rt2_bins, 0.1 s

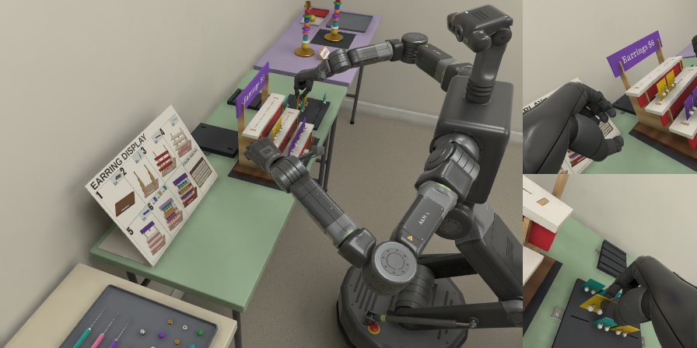R 617 -237 126, 18 2 -98, 98 -5 18, 0, tips 15 40 124, 17 52 125, 6 44 68, -10 40 60, -21 40 54. L 508 291 225, 30 -48 -82, -78 37 -50, 30, tips 15 -25 125, 21 -70 126, 4 -69 125, -13 -70 121, -28 -72 109. Base. Camera 106 1131 977, 34 -68 -66, -89 -45 0

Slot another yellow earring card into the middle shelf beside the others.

0 128 140 141 128 128 128 255 128 128 128 128 128 128 128 128 127 128 129 127 127 128 126 128 128 128 128 128 128 173 128 128 128 128 128 128 128 128 128 128 128 128 128 128 128 128 128 128
